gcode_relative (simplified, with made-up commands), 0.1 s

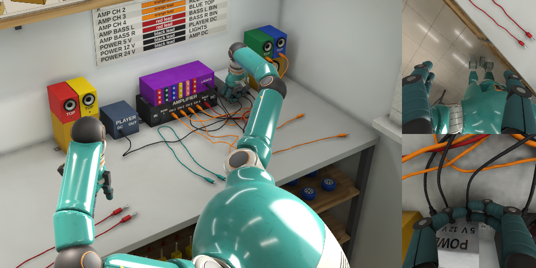R 270 -838 23, 6 -21 -98, 66 74 -12, 3, tips 0 -12 130, 12 7 131, -12 10 131. L 372 168 258, 0 0 -100, 0 -100 0, 126, tips 0 75 145, 12 -74 147, -12 -74 147. Base. Camera -162 1152 1231, 23 -80 -56, -96 -28 2

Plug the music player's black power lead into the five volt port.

T1 G91 G1 X-3.2 Y2.8 Z0.0 A-0.1 B0.4 C0.0 S0.0
